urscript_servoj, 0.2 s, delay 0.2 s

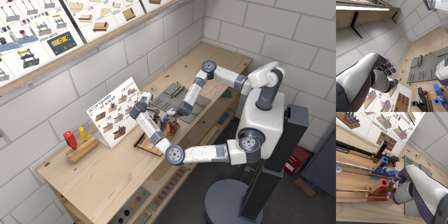R joints 93 19 -108 102 55 -88 118, 553 -48 93, 0 1 -100, 88 -48 -1, 7, tips 14 31 124, 16 61 126, 6 44 68, -10 40 60, -21 40 55. L joints 74 20 -57 59 120 -58 -60, 684 -19 265, 11 -57 -82, -14 80 -58, 18, tips 15 -31 124, 21 -64 125, 4 -63 125, -12 -64 122, -27 -66 110. Torso joints 730. Base. Camera 172 970 1253, 26 -67 -70, -93 -36 -1
servoj([1.6229, 0.3257, -1.8781, 1.7849, 0.9661, -1.5419, 2.0526]) # right
rq_move(238) # right
set_thumb([0.014, 0.031, 0.124]) # right
set_index([0.016, 0.061, 0.126]) # right
set_middle([0.006, 0.044, 0.068]) # right
set_ring([-0.010, 0.040, 0.060]) # right
set_little([-0.021, 0.040, 0.055]) # right
servoj([1.2992, 0.3432, -0.9984, 1.0225, 2.0962, -1.0090, -1.0387]) # left
rq_move(207) # left
set_thumb([0.015, -0.031, 0.124]) # left
set_index([0.021, -0.064, 0.125]) # left
set_middle([0.004, -0.063, 0.125]) # left
set_ring([-0.012, -0.064, 0.122]) # left
set_little([-0.027, -0.066, 0.110]) # left
set_torso([0.730])
set_base([0.000, 0.000, 0.0000])

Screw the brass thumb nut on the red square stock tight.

servoj([1.5981, 0.2284, -1.8383, 1.6667, 1.0932, -1.7419, 2.3103]) # right
rq_move(232) # right
set_thumb([0.014, 0.029, 0.124]) # right
set_index([0.016, 0.063, 0.126]) # right
set_middle([0.006, 0.044, 0.069]) # right
set_ring([-0.010, 0.040, 0.061]) # right
set_little([-0.020, 0.040, 0.055]) # right
servoj([1.3041, 0.3443, -0.9996, 1.0278, 2.0946, -1.0078, -1.0299]) # left
rq_move(206) # left
set_torso([0.727])
set_base([0.000, 0.000, 0.0001])
